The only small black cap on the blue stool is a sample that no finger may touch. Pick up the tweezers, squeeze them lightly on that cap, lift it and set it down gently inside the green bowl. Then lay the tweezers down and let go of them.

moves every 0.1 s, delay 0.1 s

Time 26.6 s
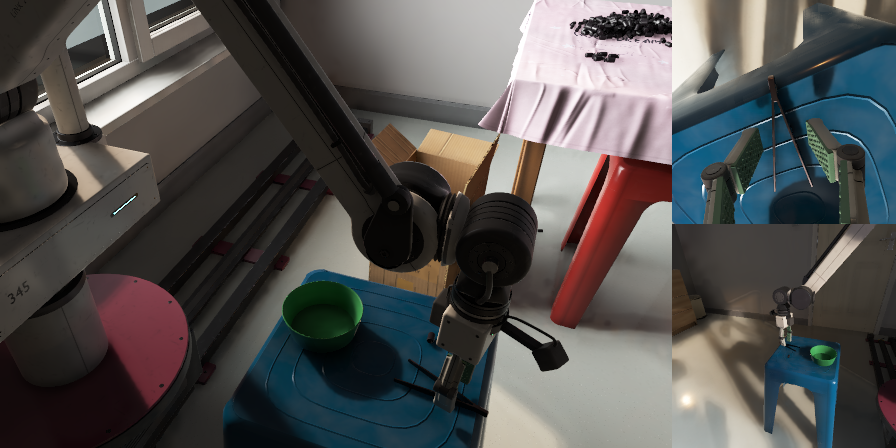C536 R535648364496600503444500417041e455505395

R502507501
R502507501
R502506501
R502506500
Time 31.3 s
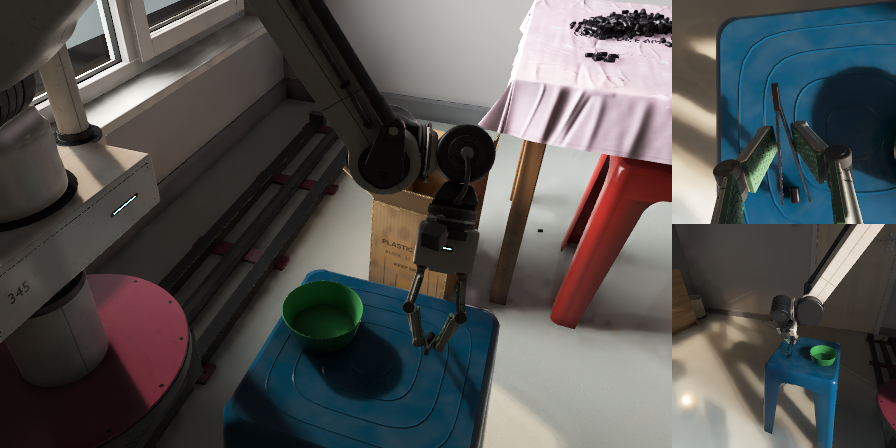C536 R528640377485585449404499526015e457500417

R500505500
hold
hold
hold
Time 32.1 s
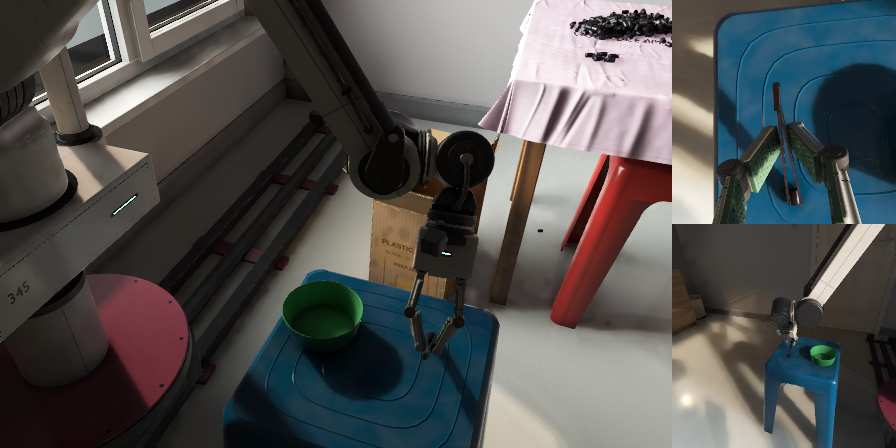C536 R528641377485585449404499526008e458501417

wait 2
R500493500
R499485500
R497474501
R492467502
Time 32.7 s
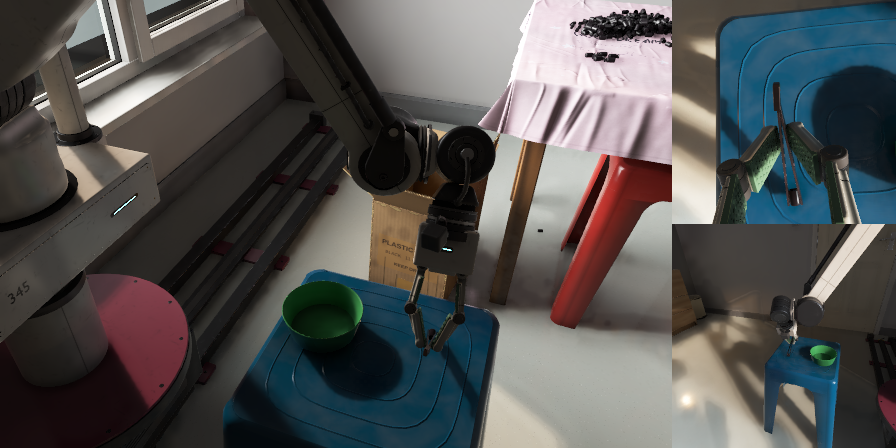C536 R528636377485585449404499526008e456498418

R480466505
R467469509
R455478512
R447487514
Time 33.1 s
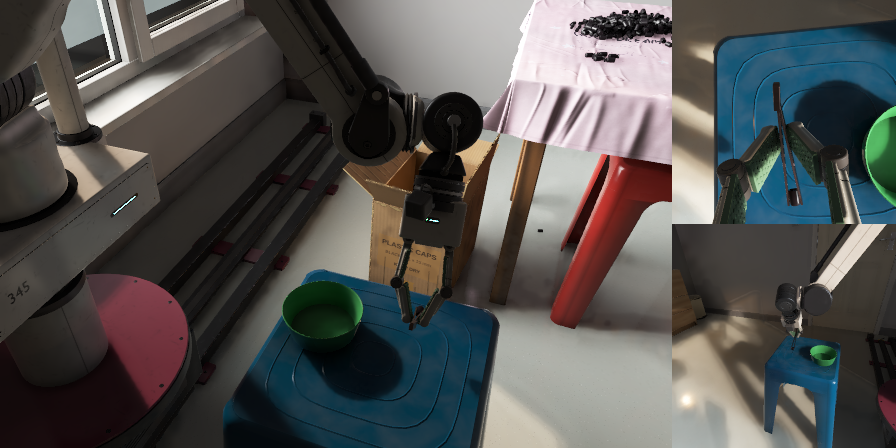C536 R517626380485585449404499526008e446489419

R443495515
R442499516
R446501515
R451502513
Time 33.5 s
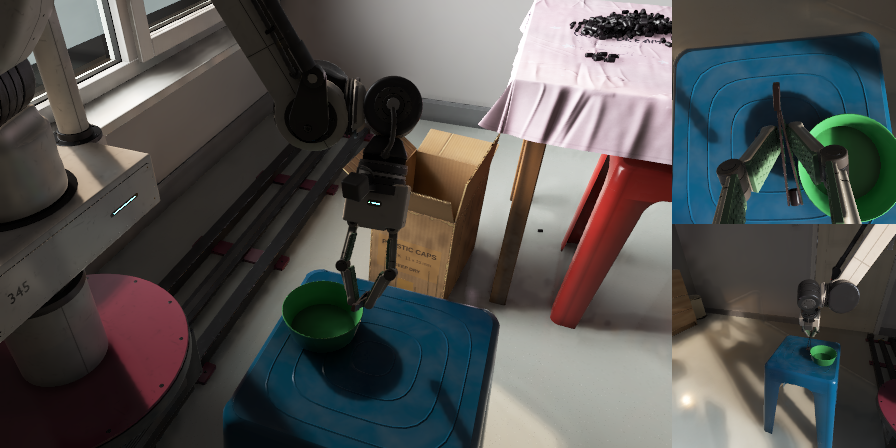C536 R501626384486585449403499526008e438481422

R461504510500501500500
R471505508
R483505505
hold
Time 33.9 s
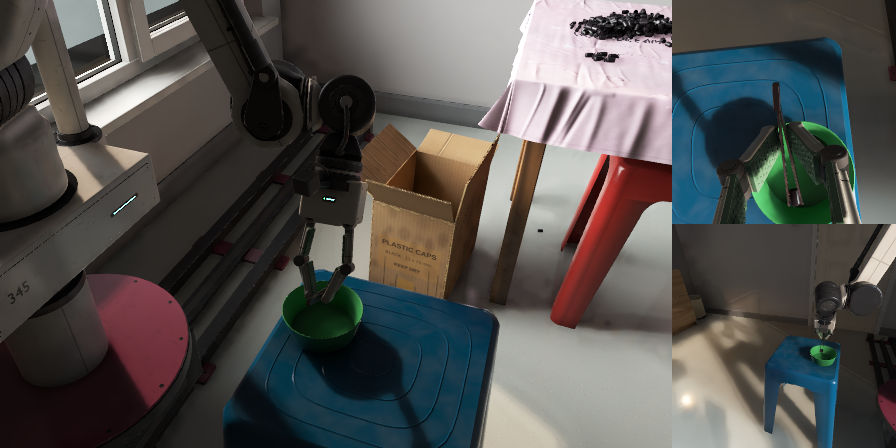C536 R489627387486585449404500527008e435479423

hold
hold
hold
R500509500
R500518500
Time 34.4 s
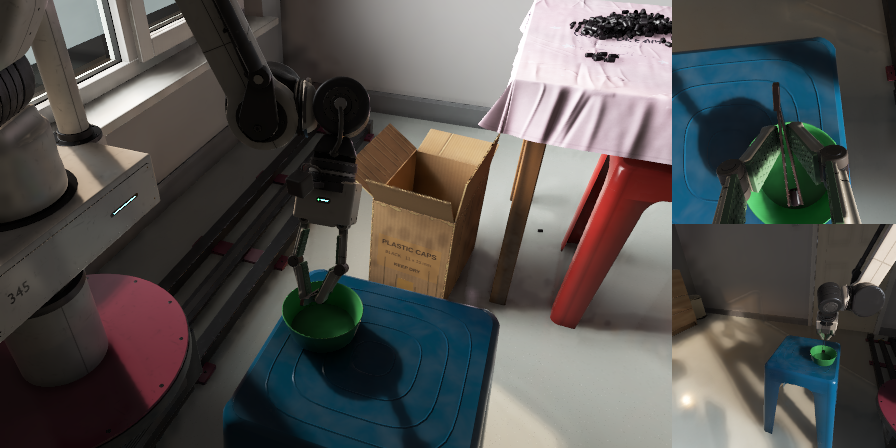C536 R489629387485585449404499527008e435480423

R501524500500499500500
R500525500
R500522501
R500519500
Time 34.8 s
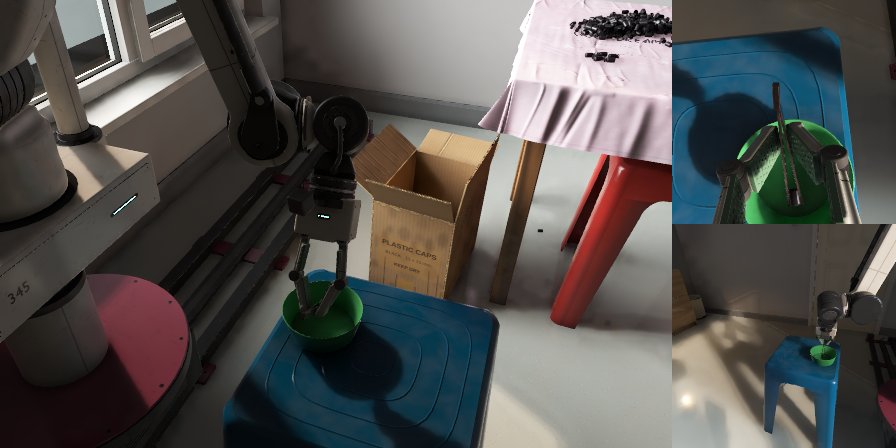C536 R489637387486585449403499526008e442485422

R500514500
R500510500
R500506500
hold
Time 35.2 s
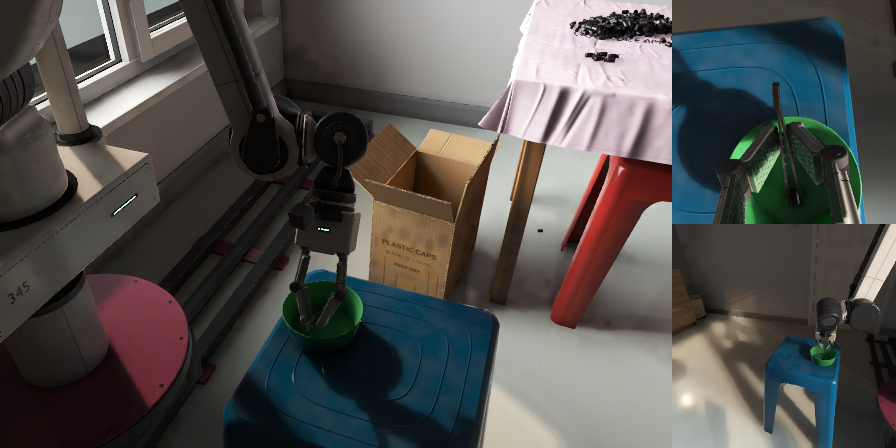C536 R489640387486585449403499526008e446488422

hold
hold
R500500500500500500507
hold
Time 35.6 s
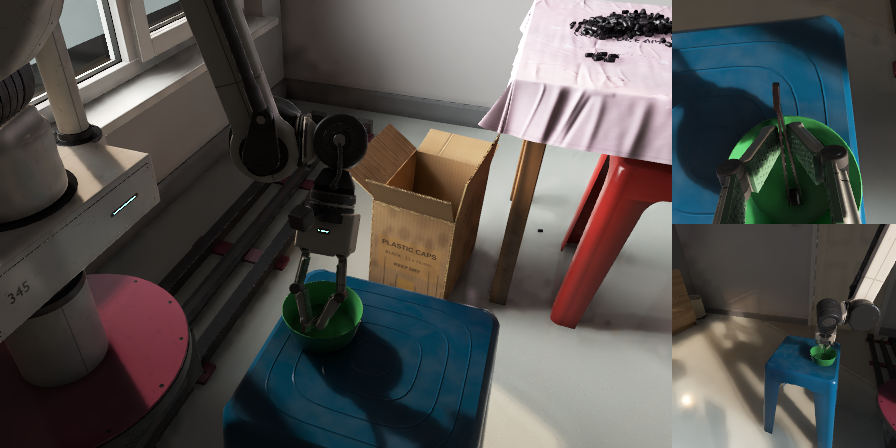C536 R489640387486585449403499526009e446488422

hold
hold
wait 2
R500492499502500500500
R501484498504500499500
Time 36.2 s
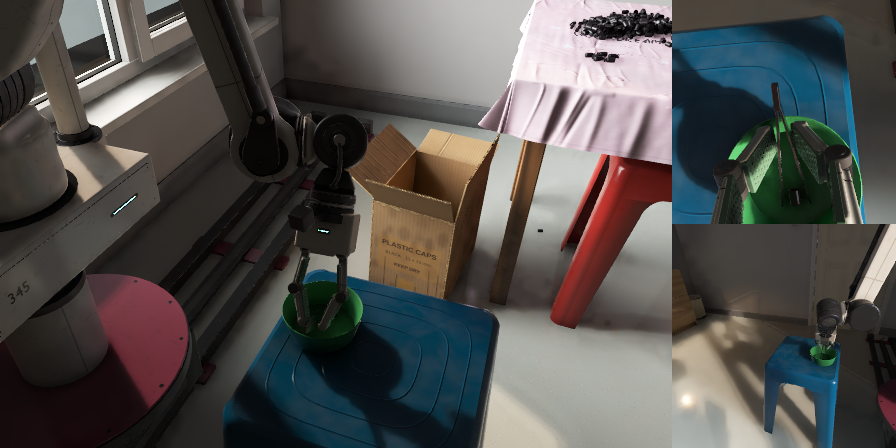C536 R489640387486585449403499526015e445488422

R503475494510500497500
R508472490515500496500
R519477481520501494500
R531486475522500493500
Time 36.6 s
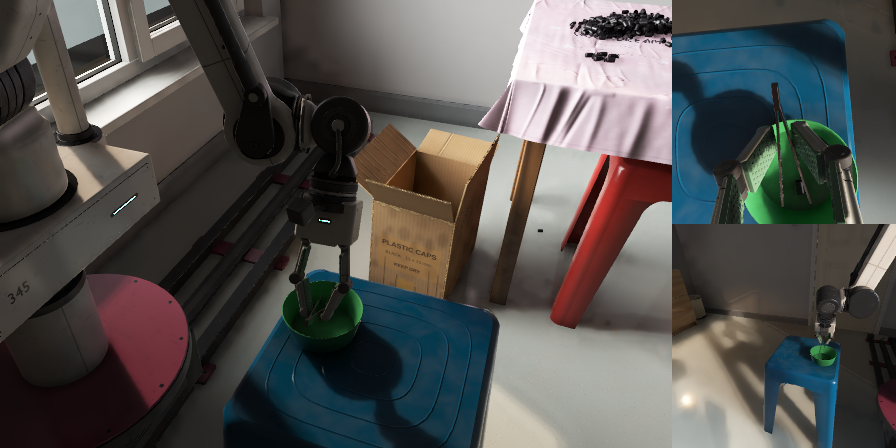C536 R493631383489593465404499526015e435480417

R540498471522500493500
R542509471522500493500
R538521475520500494500
R532530479519500494500
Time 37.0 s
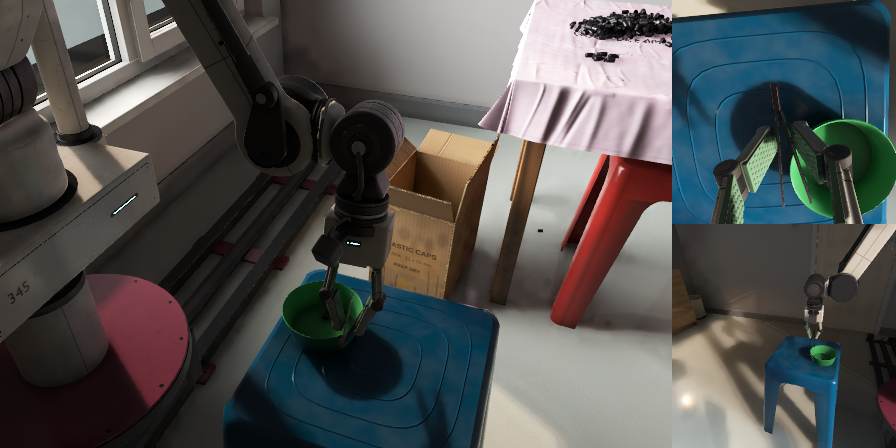C536 R504633375495599486404499526015e435482407

R523535485516500494500
R514536490514500495500
R507533495510500496500
R503529498506500498500
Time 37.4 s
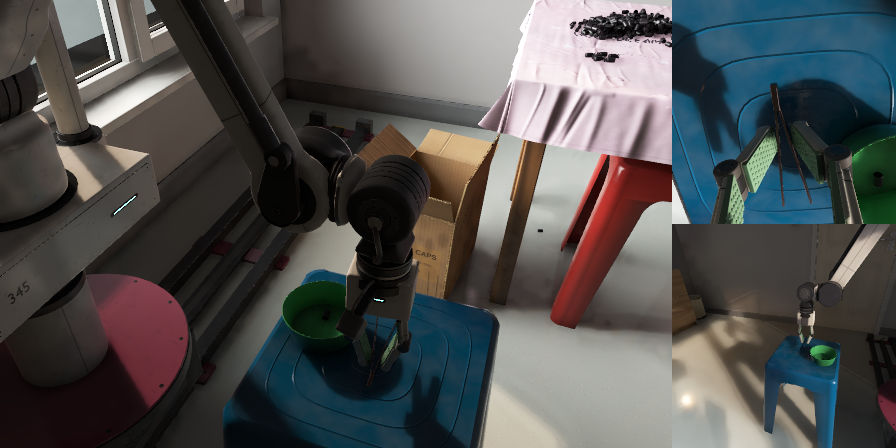C536 R510645371500600502403499526015e443491397

R501522499503500499500
R500517500
hold
R500505500
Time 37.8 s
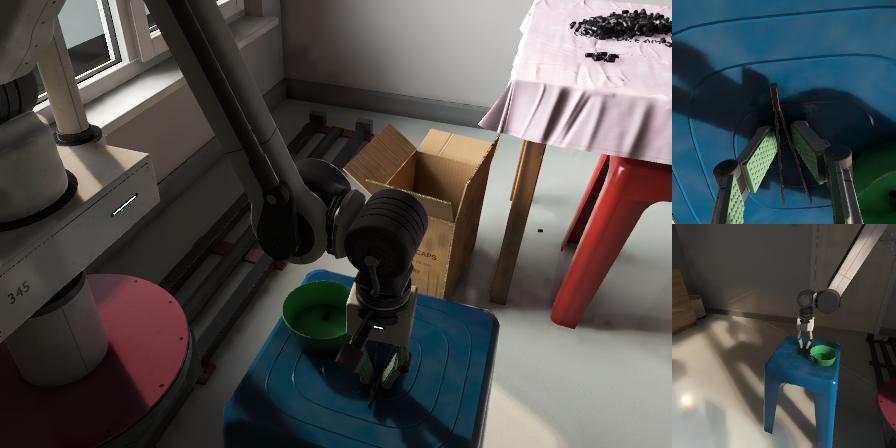C536 R511651371501600505403500526015e447495395

hold
hold
hold
R500500500500500500525
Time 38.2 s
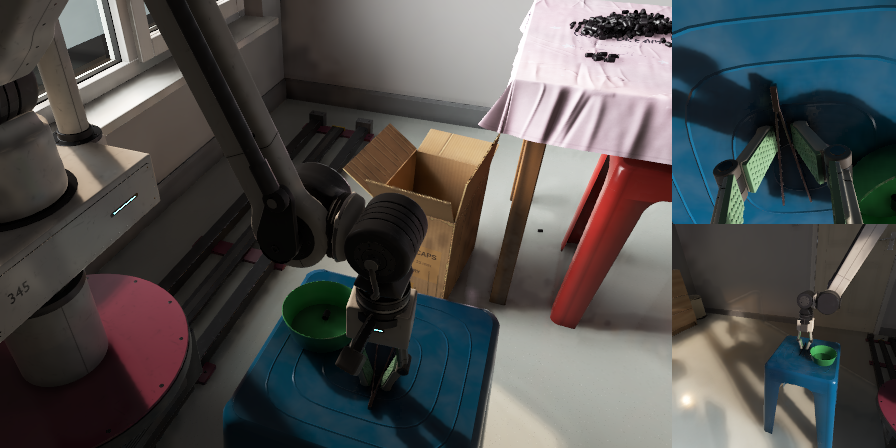C536 R511651371501600505403500526015e447496395

hold
hold
hold
hold
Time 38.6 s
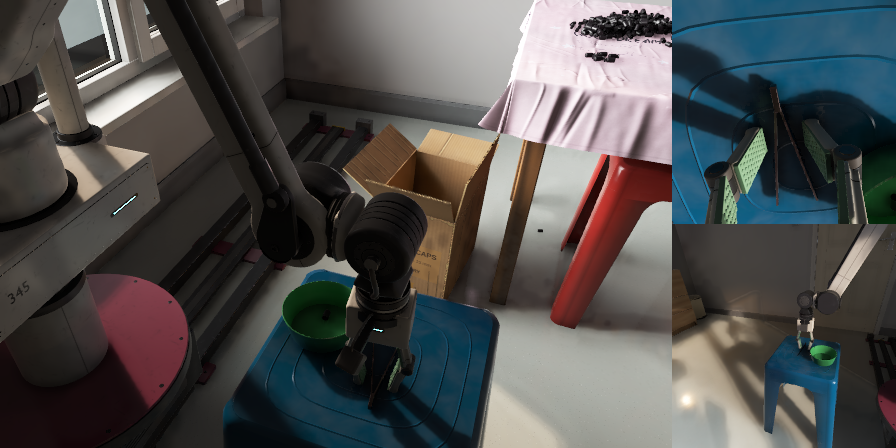C536 R511651371501600505403500526040e447495395

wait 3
R500490500
R500478500
R500463500499500500500
R500453500498501500500
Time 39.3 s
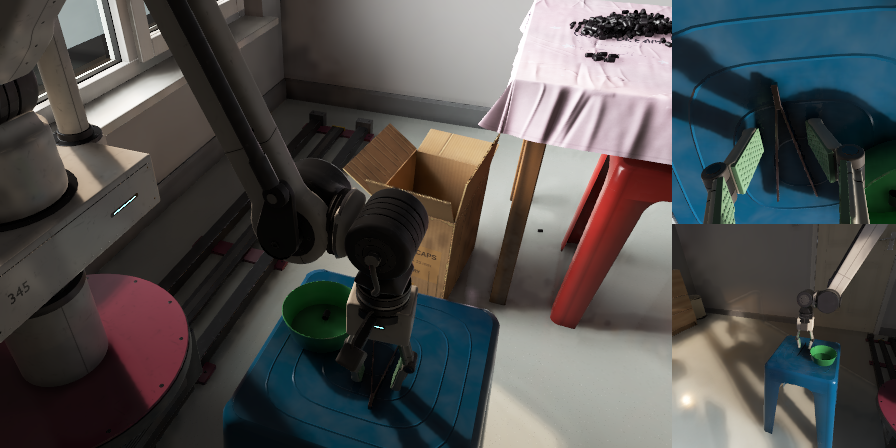C536 R511647371501600505403500526041e444492396

R500449500497501501500
R499449500496501501500
R500456500
R500465500
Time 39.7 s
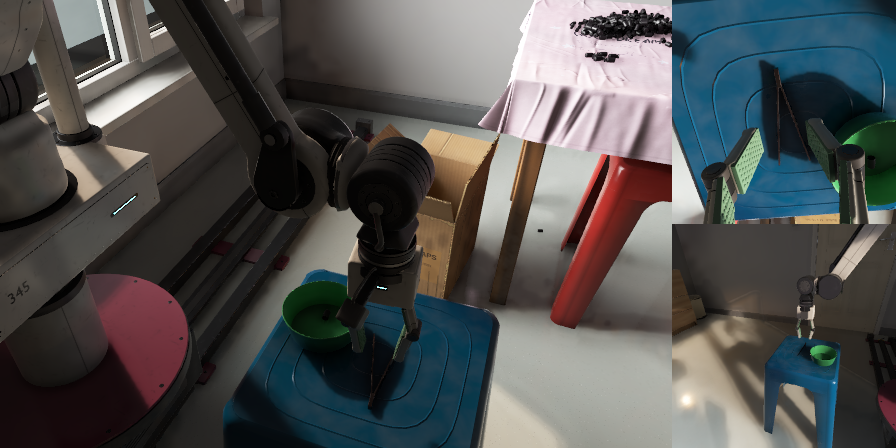C536 R511631371500600502404500527041e434482402

R500478500499500500500
R500489500499500500500
R500496500
hold
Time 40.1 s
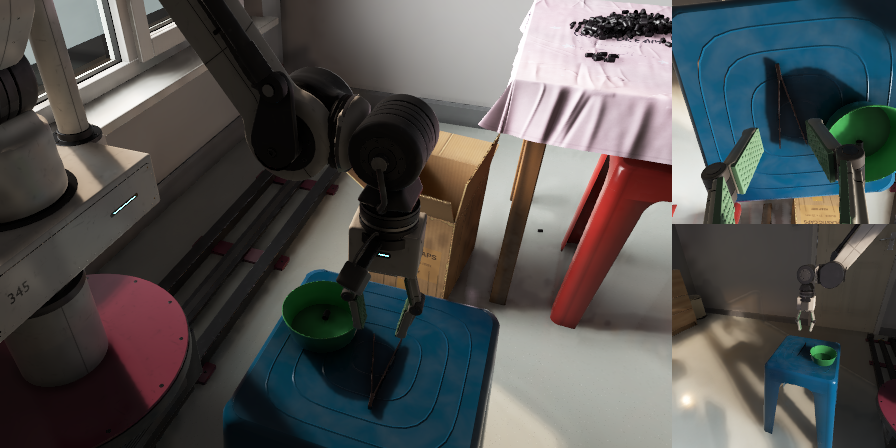C536 R511624371500600500404500527041e430479403

hold
hold
hold
hold
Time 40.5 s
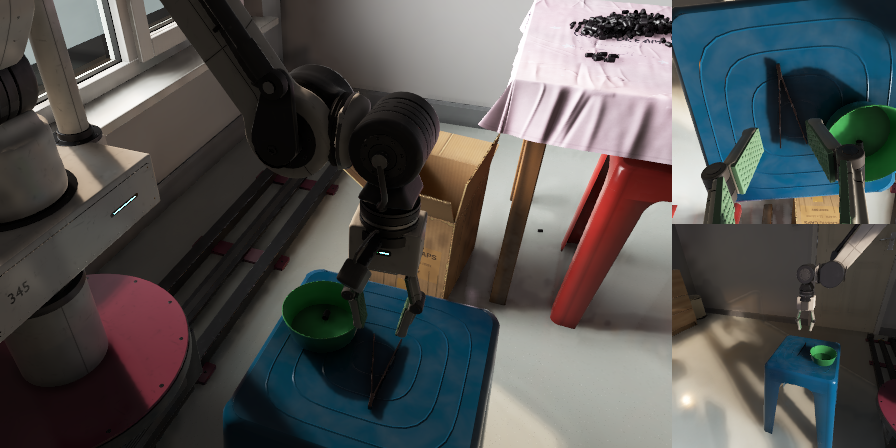C536 R511624371500600500404500527041e430479403

hold
hold
hold
hold
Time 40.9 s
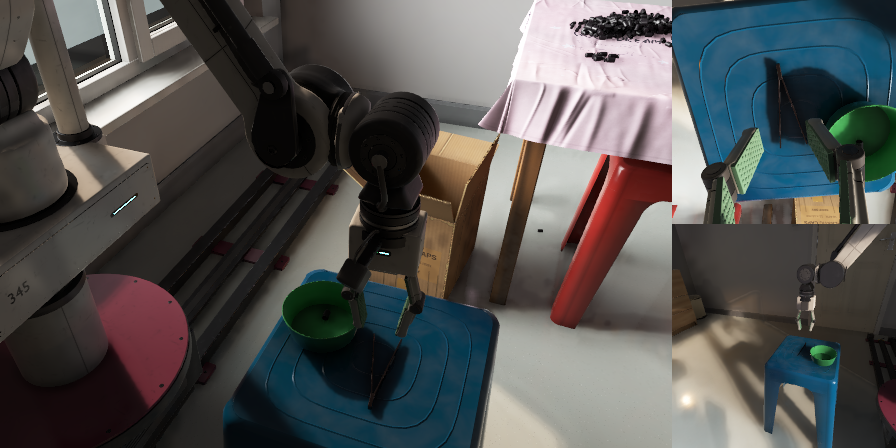C536 R511624371500600500404500527041e430479403

done
